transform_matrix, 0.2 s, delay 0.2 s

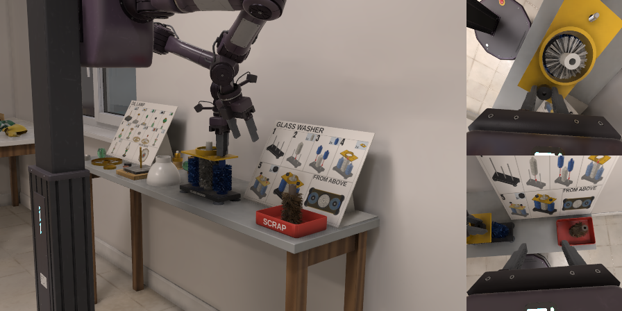R 367 -230 996, 43 0 -90, 1 -100 0, 71. L 445 -22 909, 0 0 -100, 90 44 0, 29. Base. Camera -641 -1403 1221, 62 76 -18, 77 -63 1
right matrix: 0.903 0.009 0.429 0.367 0.008 -1.000 0.005 -0.230 0.429 -0.001 -0.903 0.996; gripper: 0.071
left matrix: -0.444 0.896 -0.001 0.445 0.896 0.444 0.002 -0.022 0.003 0.000 -1.000 0.909; gripper: 0.029
base: 0.000 0.000 0.000

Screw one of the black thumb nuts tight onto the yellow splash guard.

right matrix: 0.903 0.009 0.429 0.367 0.008 -1.000 0.004 -0.231 0.429 0.000 -0.903 0.996
left matrix: 0.369 0.929 0.000 0.444 0.929 -0.369 0.005 -0.023 0.004 -0.002 -1.000 0.909; gripper: 0.018
